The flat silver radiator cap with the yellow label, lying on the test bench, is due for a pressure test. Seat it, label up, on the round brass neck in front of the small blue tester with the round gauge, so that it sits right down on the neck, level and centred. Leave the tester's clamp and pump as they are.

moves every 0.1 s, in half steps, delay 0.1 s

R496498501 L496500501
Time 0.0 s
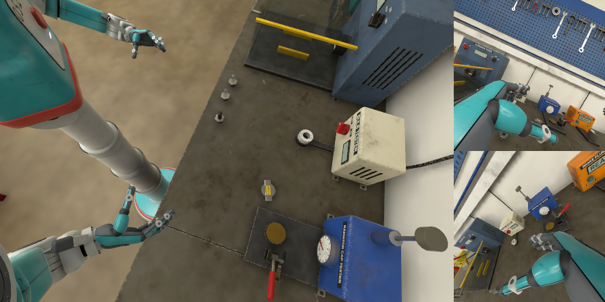C568 R470594263547503588579544456063t510492581i514569582m503570583r492570580l481569568e454539239 L451606366527503404407527475064t510508581i514431582m503430583r492430580l481431568e386581383

R508500504496498498500
R528500509489496495500
R554502514480494492500 L498498501
R574504519473492489500
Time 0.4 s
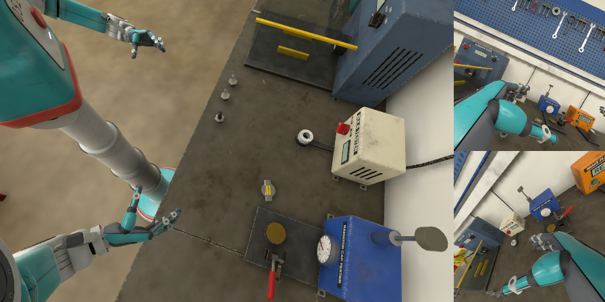C568 R474594265546507589580540456063t510492581i514569582m503570583r492570580l481569568e455538240 L451606366527503404407527475064t510508581i514431582m503430583r492430580l481431568e385581383

R595504524466490487500
R607504528461490486500
R613504529460488484500
R614506530460488484500
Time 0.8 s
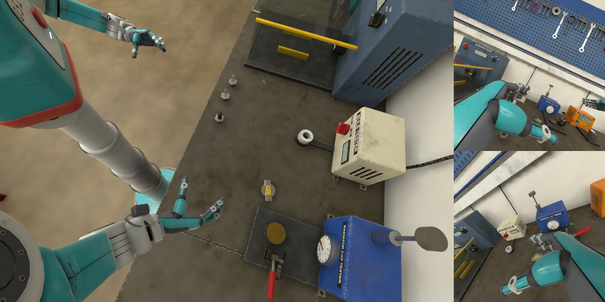C568 R495596269541525588586521454063t510492581i514569582m503570583r492570580l481569568e459535242 L451606366527503404407526475064t510508581i514431582m503430583r492430580l481431568e385581383

R614506530459488483500
R613504529457488484500e474582498
R608504525460488484500
R600506528464490486500
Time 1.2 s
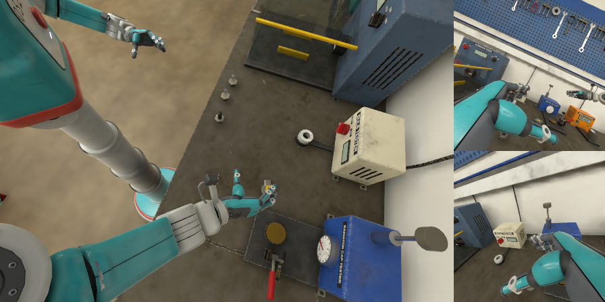C568 R522598275537548580592494461063t510492581i514569582m503570583r492570580l481569568e455550242 L451606366527503404407527475064t510508581i514431582m503430583r492430580l481431568e385581383

R582508523469492490500
R563504520477494492500
R541498513485496493500
R520496508491496497500
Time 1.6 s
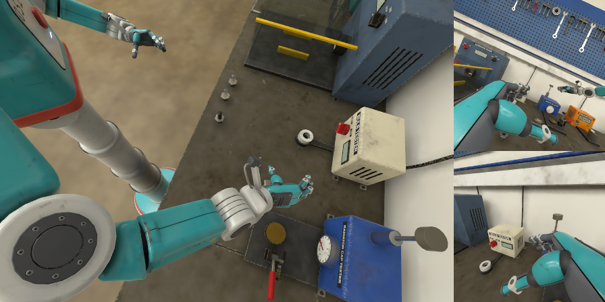C568 R536600279537558572593483467063t510492581i514569582m503570583r492570580l481569568e461556249 L451606366527503404407526474064t510508581i514431582m503430583r492430580l481431568e385581383

R505496504496498498500
R500496503499500498500
R497498502
hold
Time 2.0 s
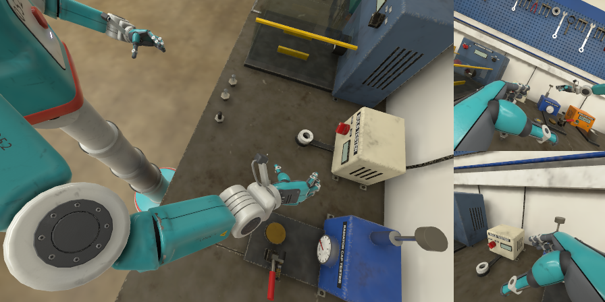C568 R538599279537560571593481468063t510492581i514569582m503570583r492570580l481569568e464556251 L451606366527503404407527475064t510508581i514431582m503430583r492430580l481431568e385581383

hold
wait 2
R492496503
R491496501
hold
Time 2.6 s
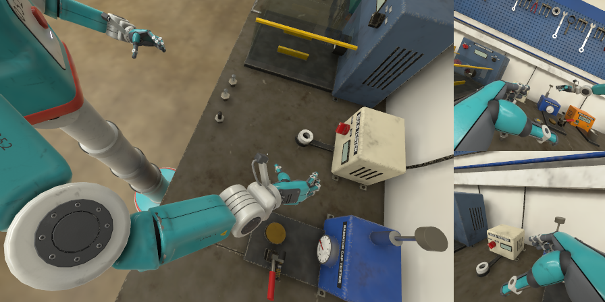C568 R538599279537560571593481468063t510492581i514569582m503570583r492570580l481569568e464556251 L451606366527503404407527475064t510508581i514431582m503430583r492430580l481431568e385581383

R494498502
hold
hold
hold
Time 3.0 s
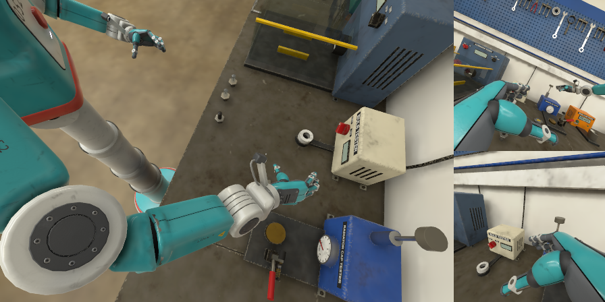C568 R538599279537560571593481468063t510492581i514569582m503570583r492570580l481569568e463557251 L451606366527503404407527475064t510508581i514431582m503430583r492430580l481431568e385581383

R497502502 L496504501
R497510502e501514502 L496512501e503510508
R496520501e500526500 L498522501e504520512
R496530501e499536498 L498532501e502530513
R497538502e500542500 L497540502e504536509
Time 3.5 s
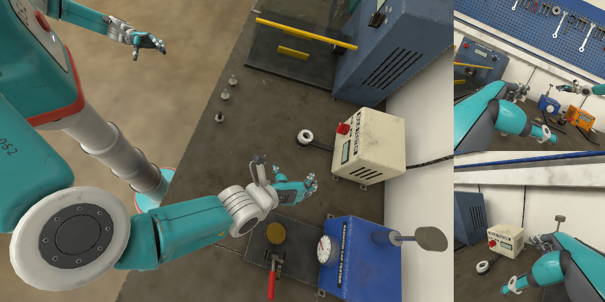C568 R538602279537560571593481468063t510492581i514569582m503570583r492570580l481569568e463559251 L451609366527503404407527475064t510508581i514431582m503430583r492430580l481431568e386583384

R497548502e502548503 L496548501e507542507
R496552501e502550506 L496554501e511544505
R496546501e502548503 L498548501e508542504
R496544501e502546503 L498546501e507542503
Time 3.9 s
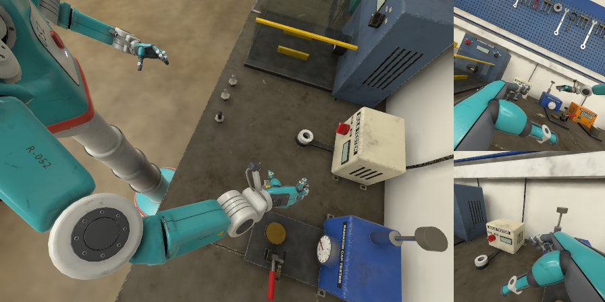C568 R538613279536560571593481468063t510492581i514569582m503570583r492570580l481569568e463571251 L451620366527503404407527475064t510508581i514431582m503430583r492430580l481431568e387593385

R496540501e501542502 L496540501e502540503
R497540502e501542502 L496540501e503540505
R497538502e500542500 L497540500e502540506
R496540501e500544500 L498542501e503542505
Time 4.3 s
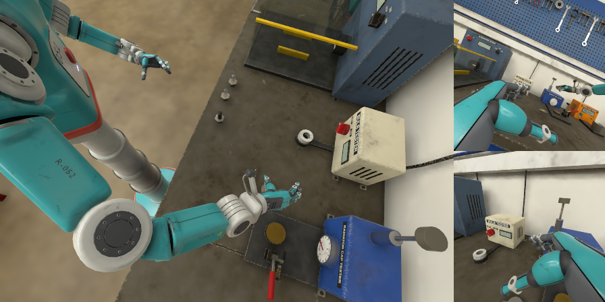C568 R538621279537560571593481468063t510492581i514569582m503570583r492570580l481569568e463578251 L451628366527503404407527475064t510508581i514431582m503430583r492430580l481431568e387600386

R496542501e501544502 L497544502e505542504
R496540501e501542502 L496542501e502540503
R497538502e500542500 L497538500e501540504
R496540501e500542500 L497540500e502540506
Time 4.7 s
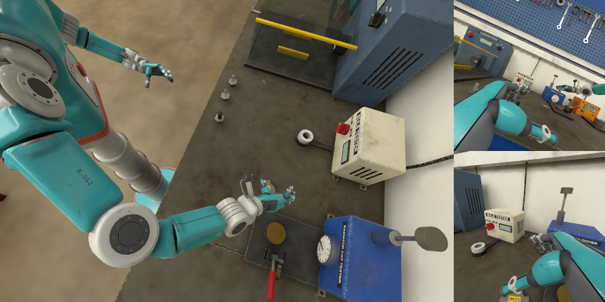C568 R538630279537560571593481468063t510492581i514569582m503570583r492570580l481569568e463587251 L451637366527503404407527475064t510508581i514431582m503430583r492430580l481431568e387608387

R496542501e501544502 L497542502e503542505
R497542502e501544502 L497542502e505542504
R497540502e501544502 L498542501e504542502
R496538501e500542500 L497540500e503540505
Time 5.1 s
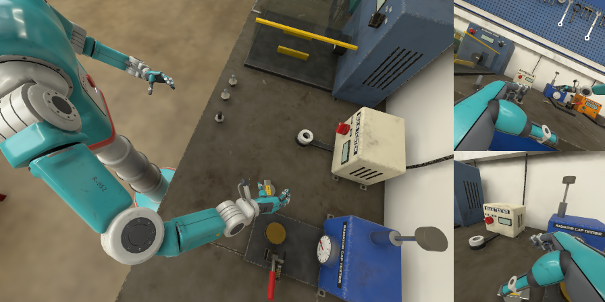C568 R538641279537560571593481468063t510492581i514569582m503570583r492570580l481569568e463598251 L451647366527503404407527475064t510508581i514431582m503430583r492430580l481431568e388619388

R496536501e502540499 L497538500e502538506
R497538502e503542500 L497540500e503540505
R497540502e501544502 L498542501e503540505
R497538500e500544500 L498540501e502540506
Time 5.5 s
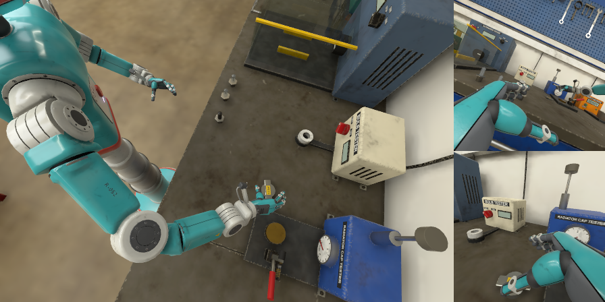C568 R538648279537560571593481468063t510492581i514569582m503570583r492570580l481569568e463605251 L451655366527503404407527475064t510508581i514431582m503430583r492430580l481431568e388625389

R497536500e500542497 L498536501e500538507
R496528501e498538494 L496530501e495534511
R497518502e499526496 L496520501e497524509
R496508501e500514500 L497510500e502510506
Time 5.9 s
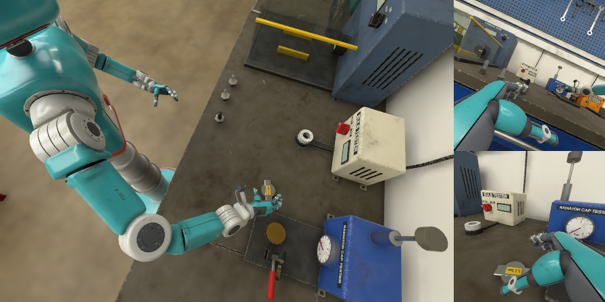C568 R538656279536560571593481468063t510492581i514569582m503570583r492570580l481569568e463614250 L451663366527503404407527475064t510508581i514431582m503430583r492430580l481431568e387634391

hold
hold
hold
hold
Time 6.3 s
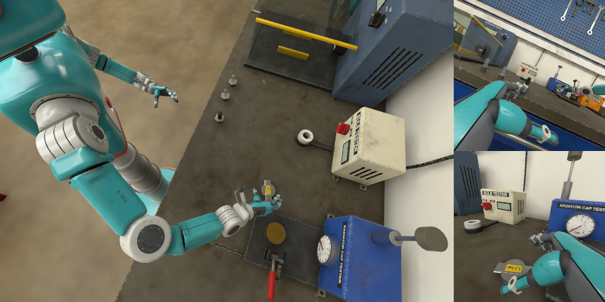C568 R538657279537560571593481468063t510492581i514569582m503570583r492570580l481569568e463615250 L451664366527503404407527475064t510508581i514431582m503430583r492430580l481431568e387634391

R505504511497500502500
R517512520495498503500
R523524526491498504500
R522532524489498505500
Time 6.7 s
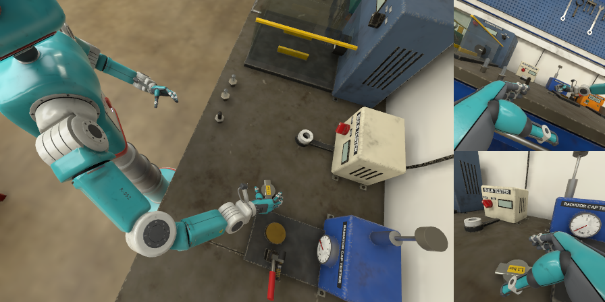C568 R541660282535563569594482470063t510492581i514569582m503570583r492570580l481569568e467616254 L451664366527503404407527475064t510508581i514431582m503430583r492430580l481431568e388634391

R514532517491498504500
R506526508
R498518504
R497508502
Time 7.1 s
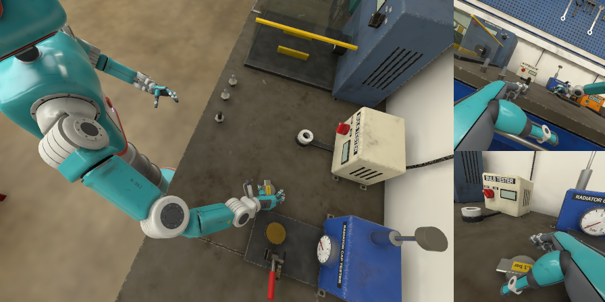C568 R543665285533567567594483471063t510492581i514569582m503570583r492570580l481569568e470617259 L451664366527503404407527475064t510508581i514431582m503430583r492430580l481431568e387634391

R496502501
hold
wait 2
R496500501
R496504501
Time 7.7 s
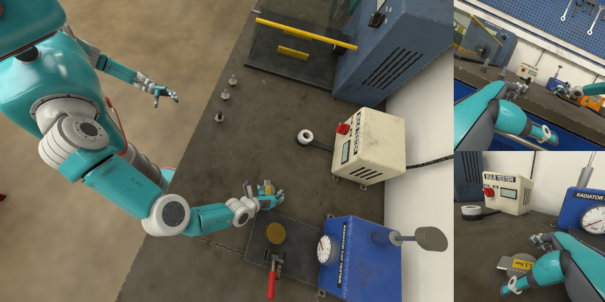C568 R543666285533567567594483471063t510492581i514569582m503570583r492570580l481569568e471618260 L451664366527503404407527475064t510508581i514431582m503430583r492430580l481431568e387634391

R496508501
R496510501
R496510501
R496508501
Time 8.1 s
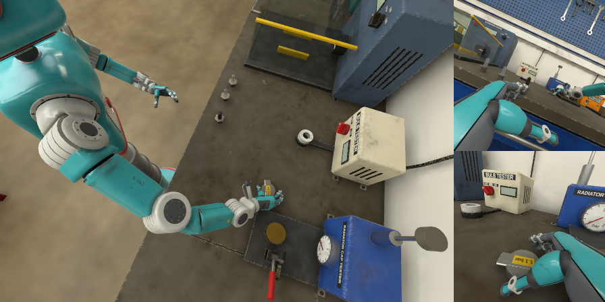C568 R543668284533567567594483471063t510492581i514569582m503570583r492570580l481569568e471619262 L451664366527503404407527475064t510508581i514431582m503430583r492430580l481431568e387634391

R496508501
R497510500
R496498501
R497494502t495500500
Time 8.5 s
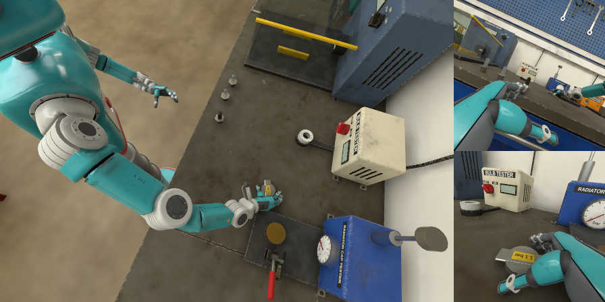C568 R543670284533567567594483471063t514492581i514569582m503570583r493571580l482569568e472620263 L451664366527503404407527475064t510508581i514431582m503430583r492430580l481431568e387634391

Rt495500500
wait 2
Rt496501500
Rt497502500m500499500
Rt497501500m500489500
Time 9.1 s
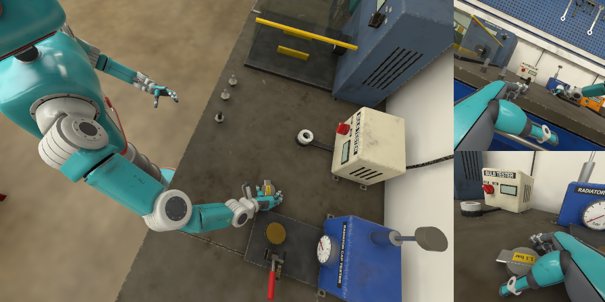C568 R543669284533567567594483471063t511492581i514569582m503570583r492570580l482569568e471620263 L451664366527503404407527475064t510508581i514431582m503430583r492430580l481431568e387634391

Rm500485500
R498500501t499511501m500486500
Rt500517500m500488500
Rm500492500
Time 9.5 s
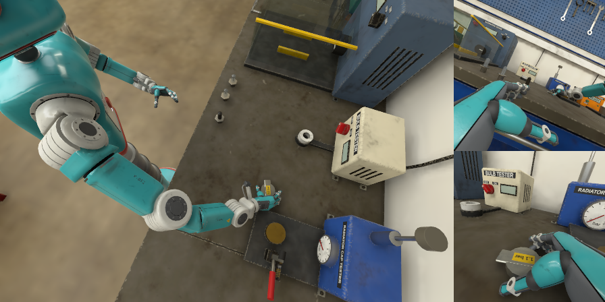C568 R543669284533567567594483471057t512495582i514569582m503556583r492570580l482569568e471620263 L451664366527503404407527475064t510508581i514431582m503430583r492430580l481431568e388634391

Rm500493500
Rt500507499m500489498
Rt499505500m500487498
hold
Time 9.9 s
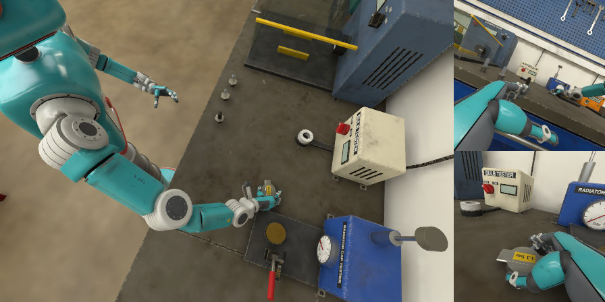C568 R543670284533567567594483471049t513504582i514569582m502555584r492570580l482569568e472620263 L451664366527503404407527475064t510508581i514431582m503430583r492430580l481431568e388634391

hold
R496484501t498506499
R496470498
R497468495500508500500
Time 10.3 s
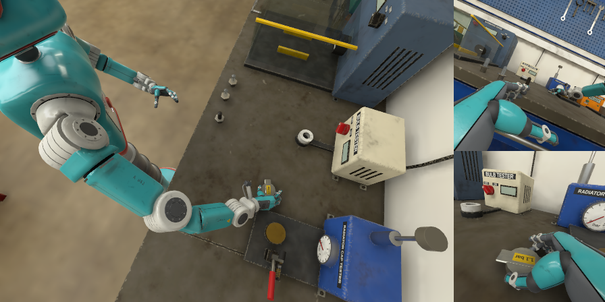C568 R543668284533567567594483471049t512502582i514569582m502554584r492570580l482569568e471620262 L451664366527503404407527475064t510508581i514431582m503430583r492430580l481431568e387634391

R494470499500516500500
R493470497500520500500
R494468487500526500500
R497468475499534498500
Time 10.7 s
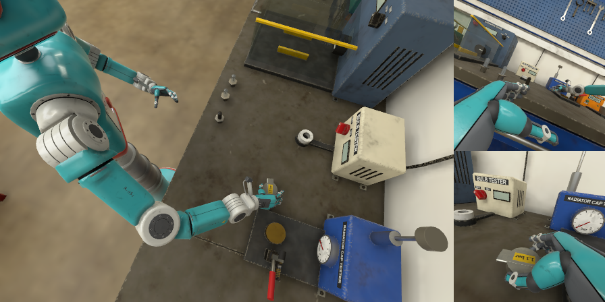C568 R543662284539567563591483461049t513503582i514569582m502554584r492570580l482569568e466622257 L451664366527503404407527475064t510508581i514431582m503430583r492430580l481431568e387634391

R497468468499540498500
R499466460499552498500
R499468447502562499500
R500474437502570499500
